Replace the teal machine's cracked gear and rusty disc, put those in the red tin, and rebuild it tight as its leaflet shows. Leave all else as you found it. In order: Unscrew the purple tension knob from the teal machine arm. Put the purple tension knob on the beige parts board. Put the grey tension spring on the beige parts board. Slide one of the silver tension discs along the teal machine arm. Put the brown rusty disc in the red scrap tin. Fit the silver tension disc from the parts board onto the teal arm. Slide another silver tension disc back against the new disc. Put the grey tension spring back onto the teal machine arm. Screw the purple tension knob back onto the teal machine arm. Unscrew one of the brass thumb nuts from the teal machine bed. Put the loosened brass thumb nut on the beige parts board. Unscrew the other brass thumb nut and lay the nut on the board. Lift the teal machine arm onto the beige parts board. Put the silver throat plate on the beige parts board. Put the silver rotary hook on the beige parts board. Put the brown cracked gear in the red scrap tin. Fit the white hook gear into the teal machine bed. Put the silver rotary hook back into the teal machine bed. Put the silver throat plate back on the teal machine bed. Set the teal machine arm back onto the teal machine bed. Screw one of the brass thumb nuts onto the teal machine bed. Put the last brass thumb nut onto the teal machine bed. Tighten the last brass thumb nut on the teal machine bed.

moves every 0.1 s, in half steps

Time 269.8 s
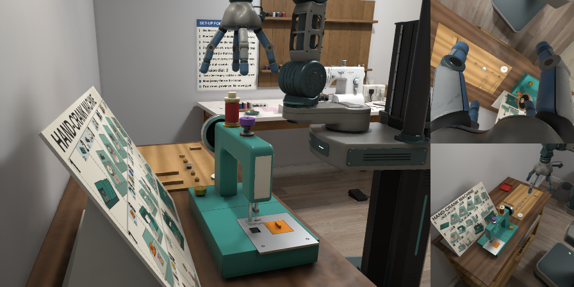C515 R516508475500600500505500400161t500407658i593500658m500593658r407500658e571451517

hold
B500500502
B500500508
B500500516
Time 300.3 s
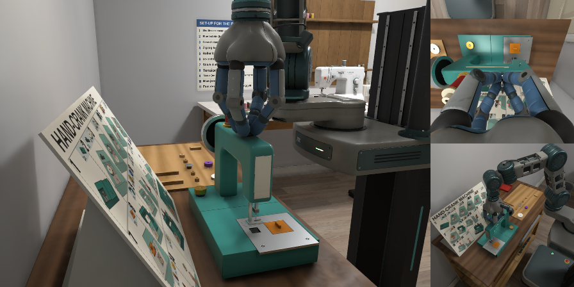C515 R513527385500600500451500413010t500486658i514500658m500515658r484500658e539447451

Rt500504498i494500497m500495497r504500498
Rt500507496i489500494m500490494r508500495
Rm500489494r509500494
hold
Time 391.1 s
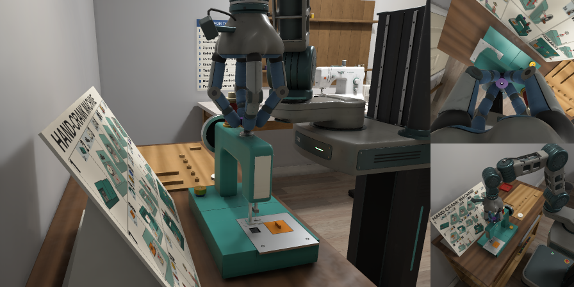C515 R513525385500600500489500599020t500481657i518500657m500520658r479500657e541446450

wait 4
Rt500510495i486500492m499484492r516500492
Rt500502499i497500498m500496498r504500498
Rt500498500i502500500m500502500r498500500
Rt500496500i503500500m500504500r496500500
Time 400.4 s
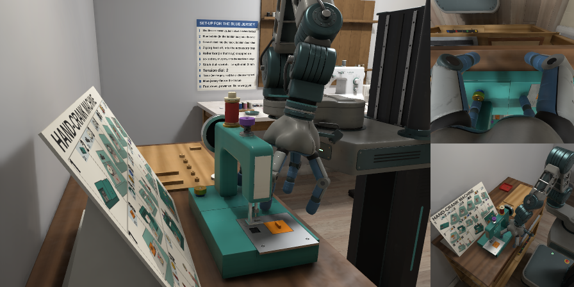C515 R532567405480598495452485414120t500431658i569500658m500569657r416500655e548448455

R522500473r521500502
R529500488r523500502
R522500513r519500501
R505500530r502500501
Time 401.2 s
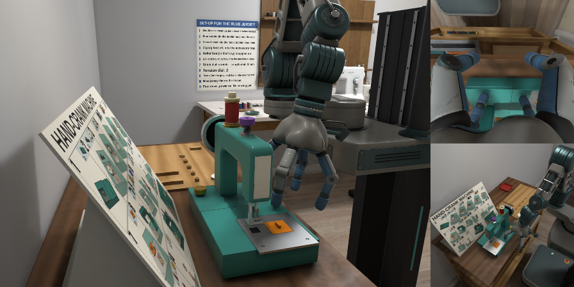C515 R537567411480598494453485413120t500431658i569500658m500569657r443500658e550447458

R481502527r481500499
R473502512r480500499
R481500487r484500498
R495500470r496500499
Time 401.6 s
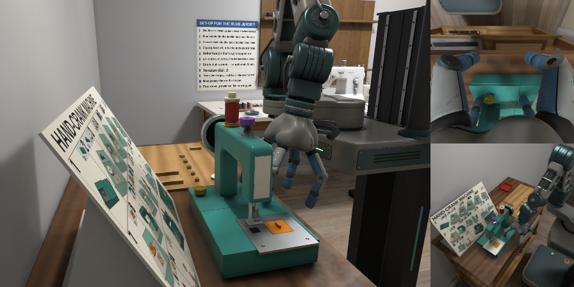C515 R533567411480598494452485413120t500431658i569500658m500569657r422500657e549447459

R502500465r505500500
R500498463r510500501
R502498462r515500502
R507498462r520500503
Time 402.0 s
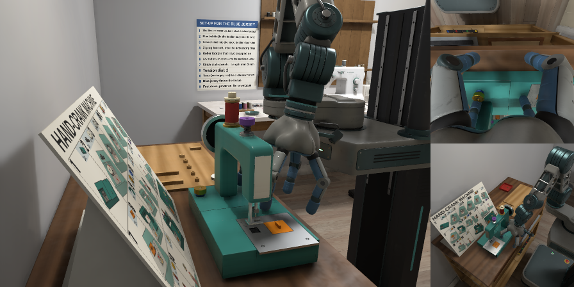C515 R532568405480598495452485414120t500431658i569500658m500569657r416500655e548448454

R521498472r523500503
R529500488r524500503
R522502513r519500501
R505500530r501500500
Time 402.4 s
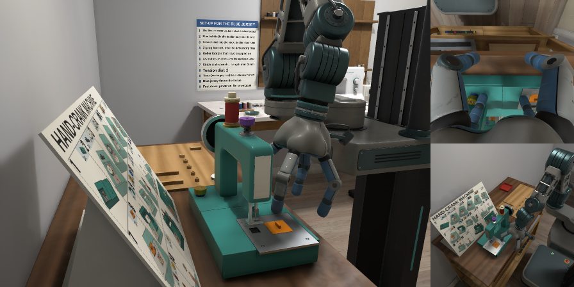C515 R536568404480598495453485413120t500431658i569500658m500569657r440500658e550448452

R497500537r493500500
R500500534r490500500
R498502535r487500500
R493500535r484500499
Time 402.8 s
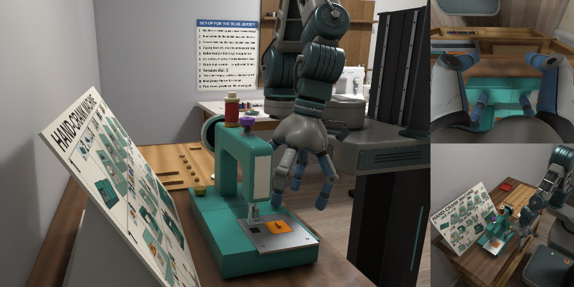C515 R537567410480598494453485413120t500431658i569500658m500569657r443500658e550447457

R481502527r481500499
R473502512r480500498
R480500488r483500498
R495500470r492500499
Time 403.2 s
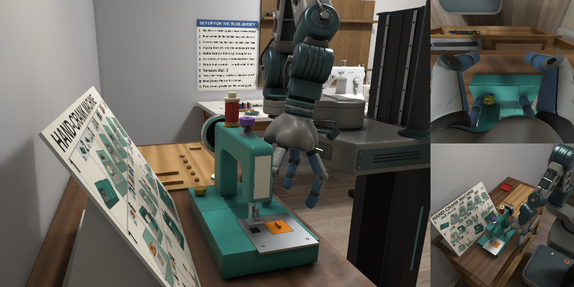C515 R533567411480598494452485413120t500431658i569500658m500569657r422500656e549447459

R502500465r504500501
R499500464r510500501
R500498463r516500502
R506498464r520500503
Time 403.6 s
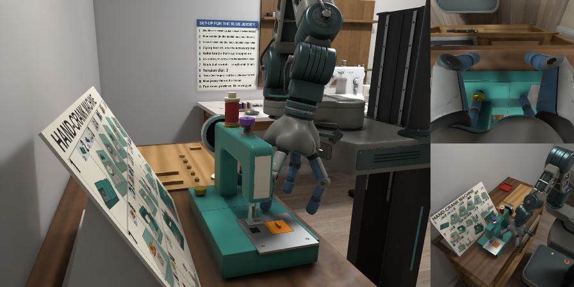C515 R532567405480598495452485414120t500431658i569500658m500569657r416500655e548448454

R509500477r523500503
Rr523500502
Rr518500501
Rr510500500
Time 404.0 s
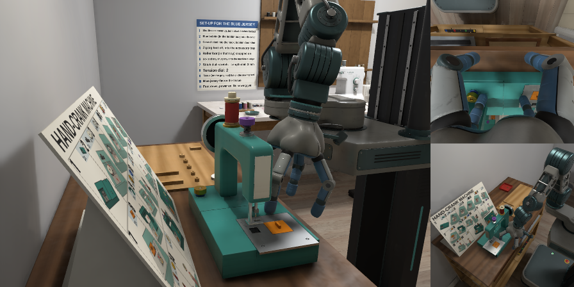C515 R533568403480598495453485413120t500431658i569500658m500569657r438500658e549449452

Rr497500500
R510500497r491500500
R521498498r490500500
R517498511r493500500
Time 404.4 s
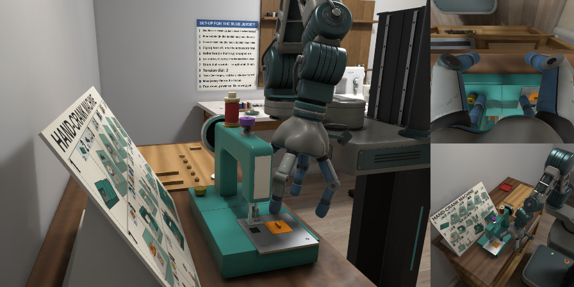C515 R536567403480598495453485413120t500431658i569500658m500569657r433500658e550448452

R505500527
R498500535
R498502541r494500499
R495502541r489500499
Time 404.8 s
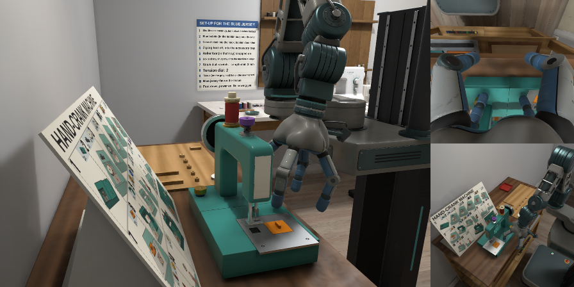C515 R537567409480598494454485413120t500431658i569500658m500569657r442500658e550447456

R491502536r485500499
R479502528r481500499
R473502512r480500499
R480500488r483500498
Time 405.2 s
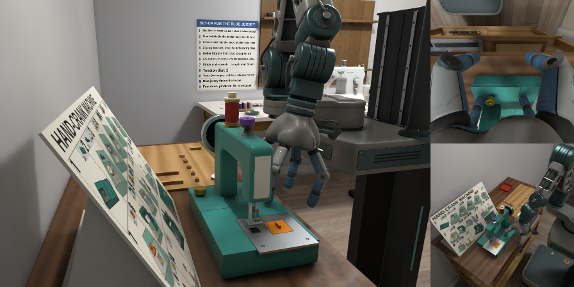C515 R533567413480598494452485413120t500431658i569500658m500569657r426500657e549446460

R495500470r493500499
R502500465r504500500e499512480
R499500464r510500502
R500498463r516500503
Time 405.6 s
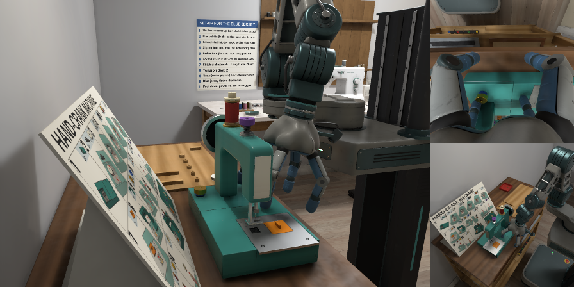C515 R532568407480598495451486414120t500431658i569500658m500569657r415500655e548448456

R507498462r520500503
R521500472r524500503
R529500488r525500502
R522500513r520500501
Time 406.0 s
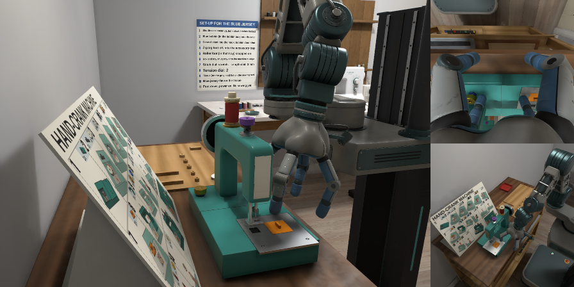C515 R535567402480598495453486413120t500431658i569500658m500569657r434500658e550449452

R505500530r501500500
R497500537r493500500
R500500534r490500500
R498500535r487500500
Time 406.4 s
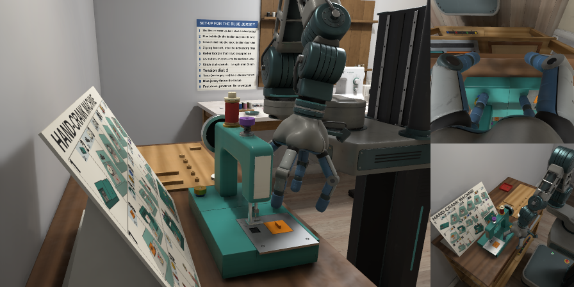C515 R537567409480598494453485413120t500431658i569500658m500569657r442500658e550447457

R491500536r484500499
R481502527r481500499
R473500512r480500499
R480500488r484500498
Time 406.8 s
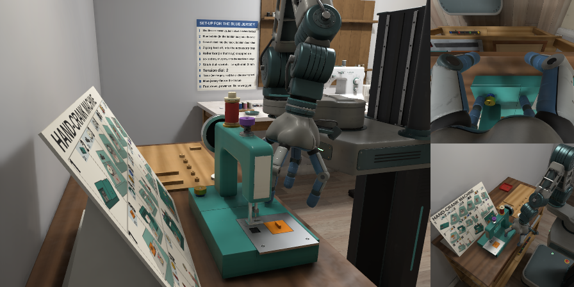C515 R533567413480598494452485413120t500431658i569500658m500569657r426500657e549447460

R495500470r494500499
R502500465r504500500
R500500463r510500501
R502498462r516500502
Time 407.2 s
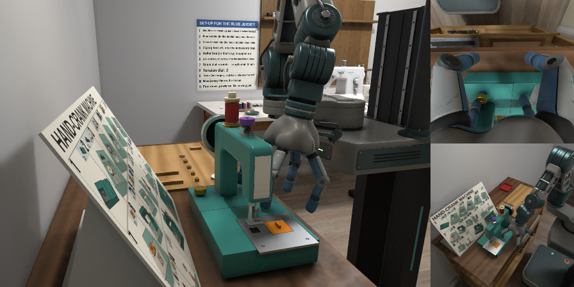C515 R532568407480598495451486414120t500431658i569500658m500569657r415500655e548448456

R507498462r520500503
R521500472r523500503
R531500487r525500503
R522500513r520500502
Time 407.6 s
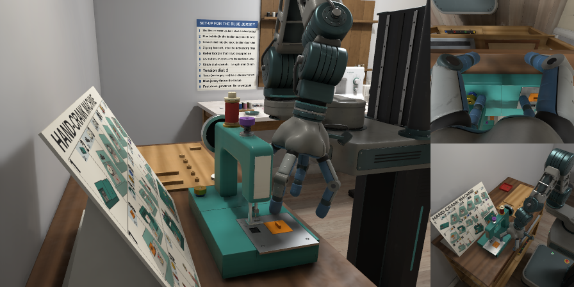C515 R536567402480598495453485413120t500431658i569500658m500569657r437500658e550449452

R505500530r502500500
R497500537r493500500
R500500534r490500499
R498500535r487500499
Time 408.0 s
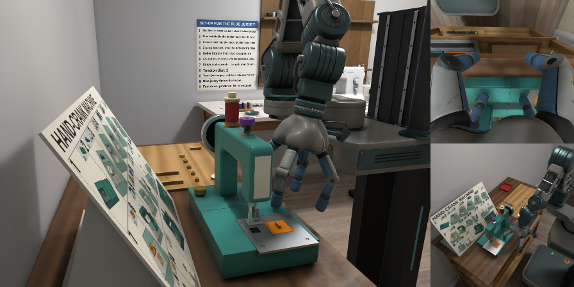C515 R537567409480598494453485413120t500431658i569500658m500569657r443500658e550447457

R493500535r484500499
R481500527r481500499
R473500512r479500499
R480500488r483500498
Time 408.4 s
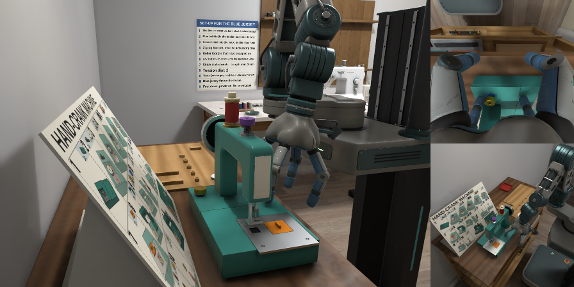C515 R533567413480598494452485413120t500431658i569500658m500569657r426500657e549446460

R495500470r495500499
R502500465r505500500
R500500463r510500501
R502500465r516500503
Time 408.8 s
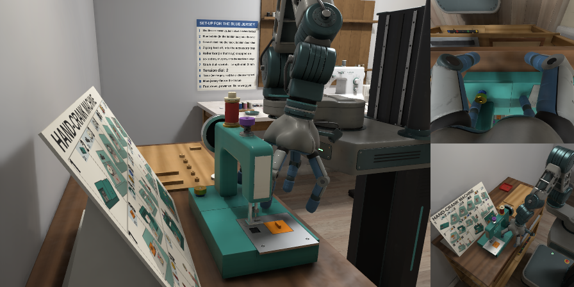C515 R532567407480598495452485414120t500431658i569500658m500569657r416500655e549448456

R508500467r520500503
R521500475r522500503
R528502490r521500502
R519500513r509500501
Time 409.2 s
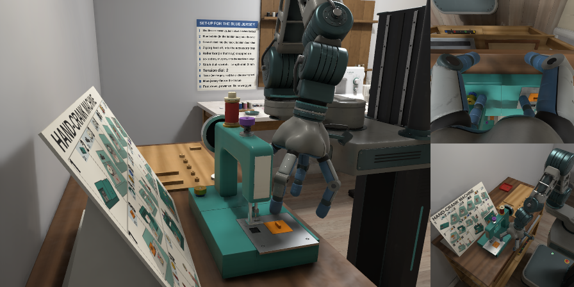C515 R536567402480598495453486413120t500431658i569500658m500569657r437500658e550449452

R505500530r497500500
R497500537r493500500
R500500534r492500500
R496502535r488500499
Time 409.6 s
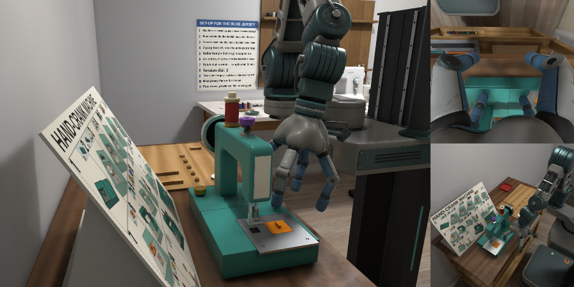C515 R537567409480598494453485413120t500431658i569500658m500569657r442500658e550447457

R490500535t500505500i495500500m500494500r504500500
R479494531500508497500t500511500i489500500m500488500r511500500
R470488523500512494500t500511500i489500500m500488500r511500500
R465484524502514496500t500511500i489500500m500488500r512500500
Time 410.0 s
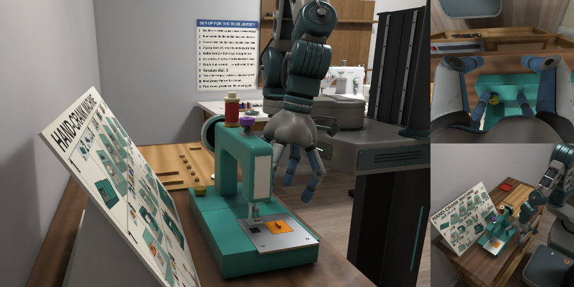C515 R532566415481598496447486416099t500441658i560500658m500559657r450500658e548446462

R464482523502514496500t500512500i488500500m500488500r513500500
R472488516500512497500t500512500i488500500m500488500r513500500
R480498507t500512500i488500500m500488500r506500500
R486502499t500513500i488500500m500488500r505500500
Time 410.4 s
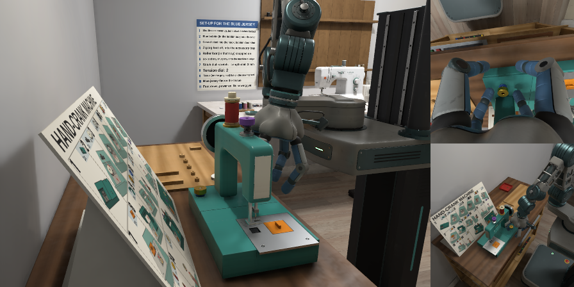C515 R527564418483598497442487420071t500456658i546500658m500546658r461500658e546445466

R486502496t500507500i487500500m500488500
R486502496t500506500i494500500m500495500
R487504498t500503500i495500500m500495500
R493502498t500505499i496500499m500496499r506500498
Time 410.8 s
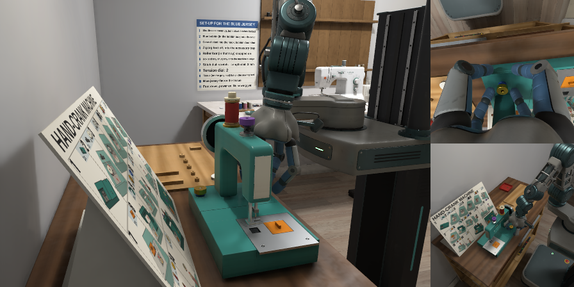C515 R524565417483598497442488420055t500464658i537500658m500537658r464500658e545446465

Rt500501500i498500500m500498500r501500500
hold
Rt500506500i494500500m500495500r505500500
Rt500512500i488500500m500488500r512500500
Rt500513500i487500500m500488500r513500500
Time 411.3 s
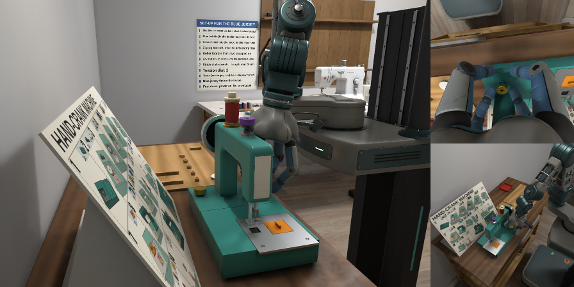C515 R524564417483598497442487420042t500470658i531500658m500531657r470500658e545446465

Rt500508500i488500500m500488500r505500500
Rt500506500i494500500m500501499r498500499
Rt500502499i498500499m500494497r507500497
Rt500504498i495500497m500489495r514500495
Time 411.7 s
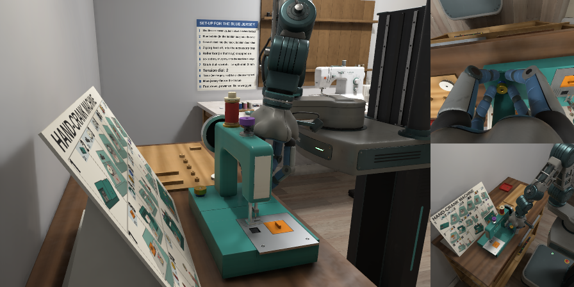C515 R524564417482598497442487420030t500480658i521500658m500529658r470500658e545446465

Rt500507495i488500493m500482492r521500492
Rt500509495i485500492m500478491r524500490
hold
Ri495500497
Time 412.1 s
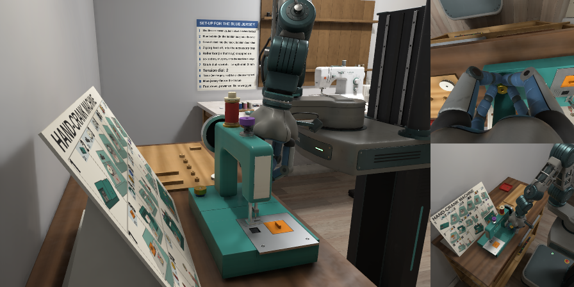C515 R524564417482598497442487420022t500487653i510500651m500528658r474500658e545446465

hold
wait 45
R502498499
R503494500
R503492500
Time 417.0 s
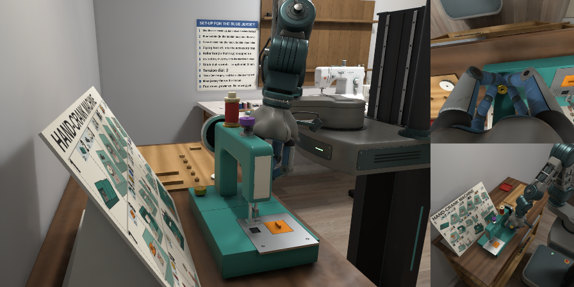C515 R524564417483598497442487420021t500488653i509500651m500528658r474500658e545446466

hold
R502498499
Rm500478490
hold
hold
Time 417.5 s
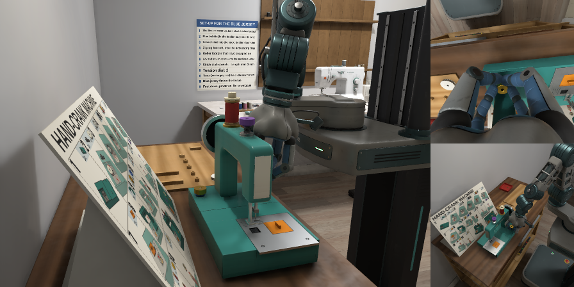C515 R524563417483598497442487420022t500488653i509500651m500528658r474500658e545445466

R503486503
R508472509
R523468533
R533470558
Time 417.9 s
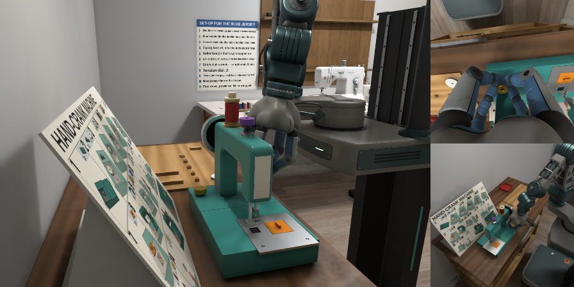C515 R526559420483598497442487420022t500488653i509500651m500528658r474500658e546444472

R519476578e513494593
R496480588e514500601
R476486599e519500597
R466490597502500499500e523498593
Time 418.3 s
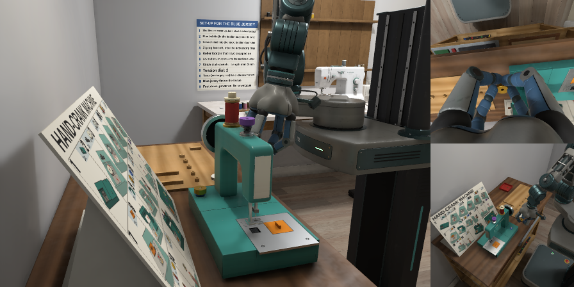C515 R527554438482598497442487420022t500488653i509500651m500528658r474500658e550443493

R462492598e529498583
R461492599e534498574
R451498591e529500556
R441502579e520502536
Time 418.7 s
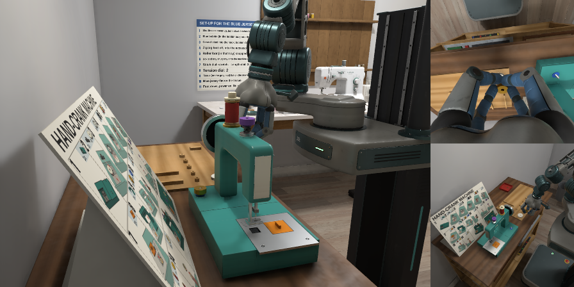C515 R518553459483598497442487420022t500488653i509500651m500528658r474500658e556442508

R424506565e500506513
R410508552
R404510544
R404510542
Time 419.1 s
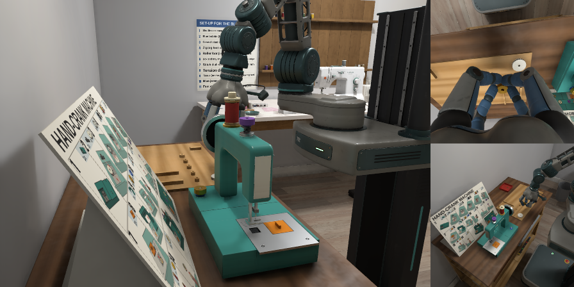C515 R503555470483599497442488419022t500488653i509500651m500528658r474500658e553444509

R419518537
R434528530
R457544518
R480556507
